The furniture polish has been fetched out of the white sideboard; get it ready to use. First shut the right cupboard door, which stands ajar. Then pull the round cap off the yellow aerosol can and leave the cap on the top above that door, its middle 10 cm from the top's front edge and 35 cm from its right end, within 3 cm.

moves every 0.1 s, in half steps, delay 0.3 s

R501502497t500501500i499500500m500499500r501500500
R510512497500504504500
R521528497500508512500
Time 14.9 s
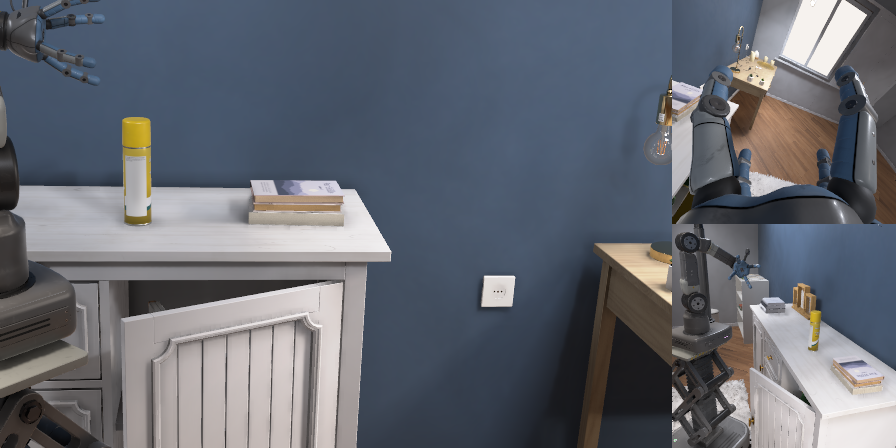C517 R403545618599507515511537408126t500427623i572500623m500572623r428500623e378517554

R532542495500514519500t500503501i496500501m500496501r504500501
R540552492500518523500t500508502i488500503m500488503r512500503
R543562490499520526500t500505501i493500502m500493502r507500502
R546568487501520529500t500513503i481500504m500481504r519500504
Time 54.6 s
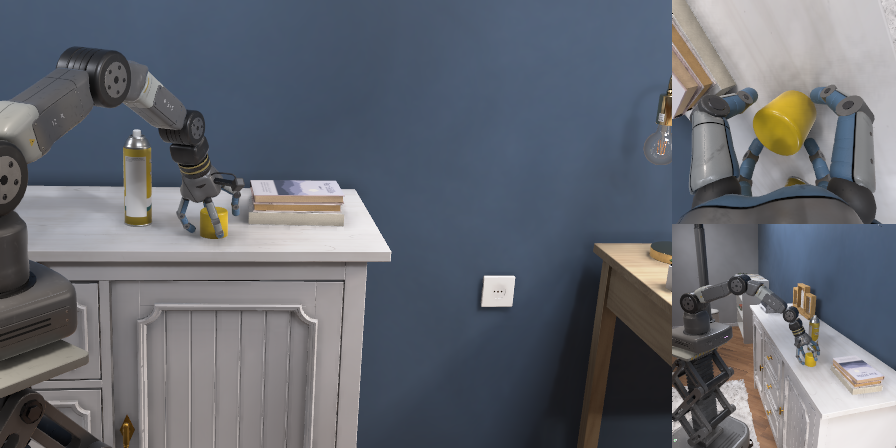C517 R442638693521589541409533476077t500455623i545500623m500545624r455500623e404560613

R495434487t500497500i503500500r496500500
R490428476m500502499
R484424465
R481430457i501500500
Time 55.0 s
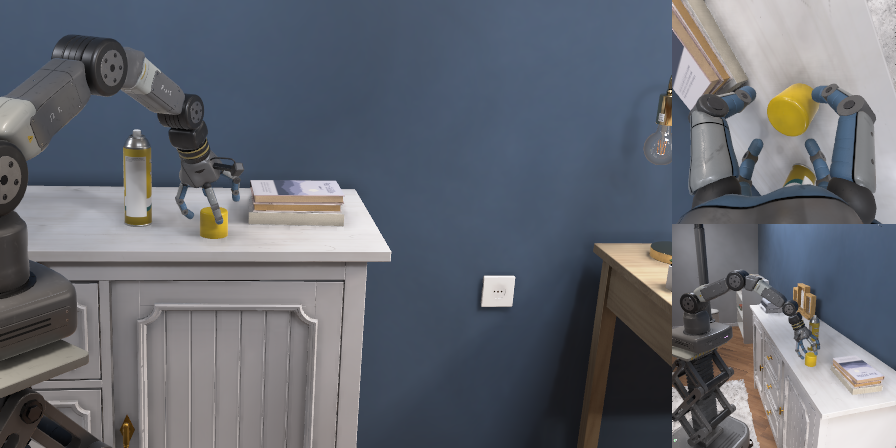C517 R441627692521588541409533476082t500452623i547500623m500548624r453500623e402553610

R481438457
R485448463
R486460469
R493480481
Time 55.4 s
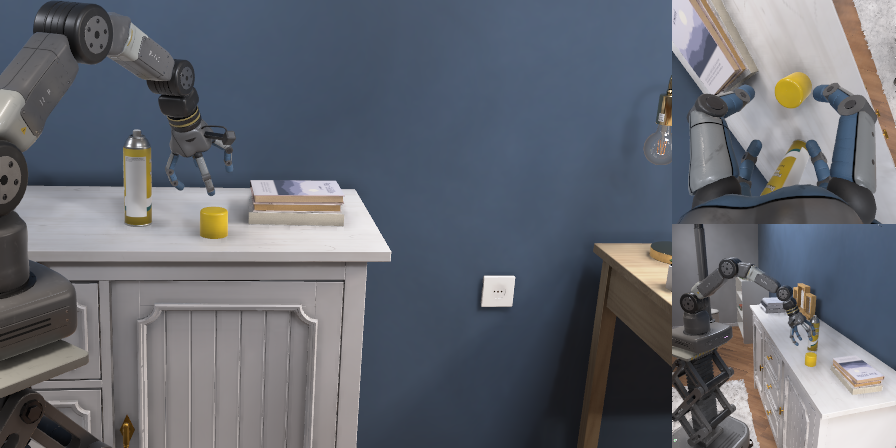C517 R437611684521588542409533476084t500451623i548500623m500549623r451500623e398539601

R498494492
hold
hold
hold
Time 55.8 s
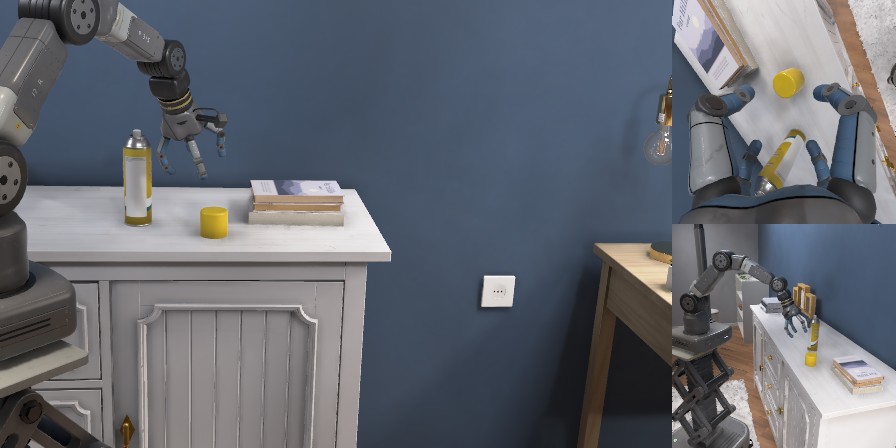C517 R435606680521589541409533476084t500451623i549500623m500549623r451500623e396535597

hold
hold
hold
hold
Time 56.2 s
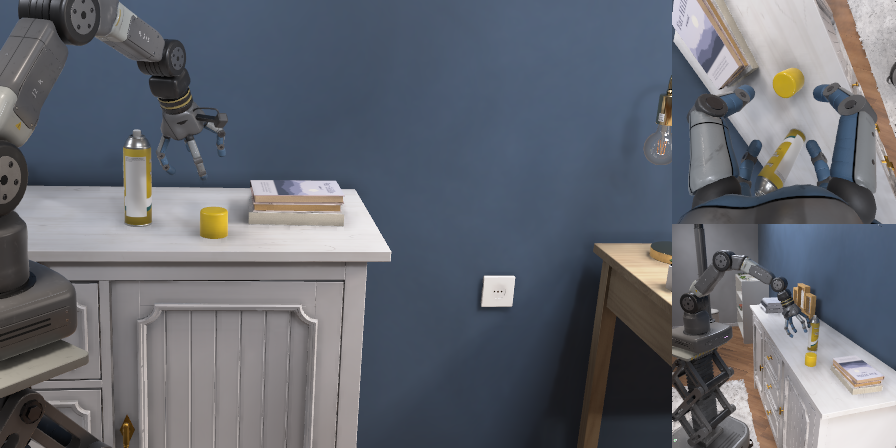C517 R435606680521589541409533476084t500451623i549500623m500549623r451500623e396535597

hold
hold
hold
hold
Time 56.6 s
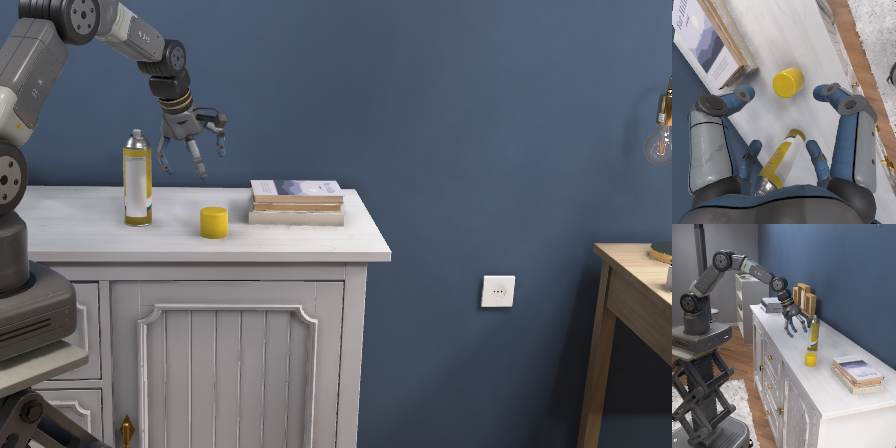C517 R435606680521589541409533476084t500451623i549500623m500549623r451500623e396535597

done
